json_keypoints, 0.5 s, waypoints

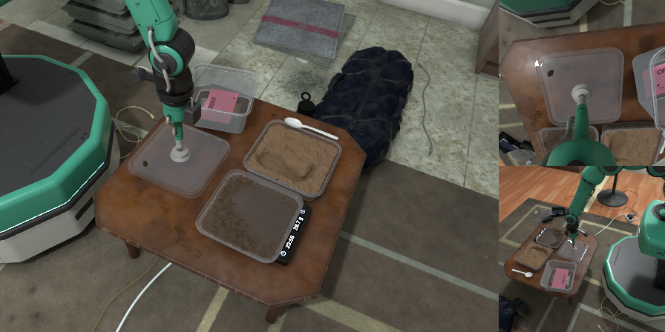R 485 88 292, 0 0 -100, 3 100 0, 0. Camera 817 -417 986, -20 61 -77, 91 40 8
{"arm": {"points": [484.1, 88.6, 411.8, 484.2, 78.5, 291.8, 484.8, 98.5, 291.8]}}

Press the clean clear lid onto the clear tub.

{"arm": {"points": [483.1, 126.2, 492.8, 482.5, 116.0, 372.8, 483.1, 136.0, 372.7]}}
